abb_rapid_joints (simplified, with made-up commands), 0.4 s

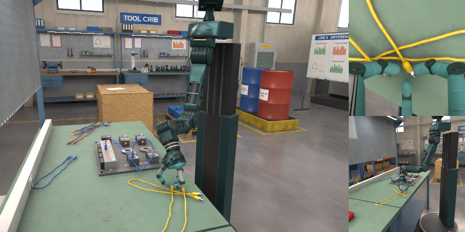R joints -15 19 83 33 -79 124, 495 173 864, 0 0 -100, -31 -95 0, 27, tips 0 -22 136, 18 11 136, -19 11 136. Torso joints 754. Base. Camera 1268 820 1414, -74 -63 -24, -65 76 2
MoveAbsJ [-15.2,18.8,82.8,32.8,-78.8,123.5], v10, fine, tool0;
g_MoveTo 26.8;
Set_thumb [0.0,-22.3,136.3];
Set_index [18.2,10.5,136.4];
Set_middle [-18.9,10.9,136.1];
Set_torso [754.3];
Set_base [0.0,0.0,0.0];

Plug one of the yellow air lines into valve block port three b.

MoveAbsJ [-15.2,18.8,80.1,33.2,-76.3,122.0], v30, fine, tool0;
g_MoveTo 27.0;
Set_thumb [0.0,-22.4,136.3];
Set_index [18.5,10.9,136.5];
Set_middle [-18.9,11.3,136.1];
